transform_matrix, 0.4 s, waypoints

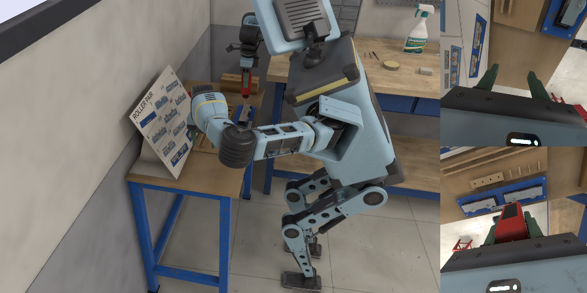R 386 -134 209, 1 1 -100, -1 -100 -1, 44. L 492 203 111, 0 0 -100, -100 1 0, 62. Base. Camera 210 1278 951, 16 -78 -61, -98 -21 1
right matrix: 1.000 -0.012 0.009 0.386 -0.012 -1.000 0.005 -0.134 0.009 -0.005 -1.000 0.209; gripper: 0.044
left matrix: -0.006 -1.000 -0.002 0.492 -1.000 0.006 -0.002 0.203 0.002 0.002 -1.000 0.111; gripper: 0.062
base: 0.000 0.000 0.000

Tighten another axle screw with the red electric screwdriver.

right matrix: 1.000 -0.012 0.009 0.387 -0.012 -1.000 0.006 -0.134 0.009 -0.006 -1.000 0.206; gripper: 0.032
left matrix: -0.006 -1.000 -0.002 0.491 -1.000 0.006 -0.002 0.203 0.002 0.002 -1.000 0.111
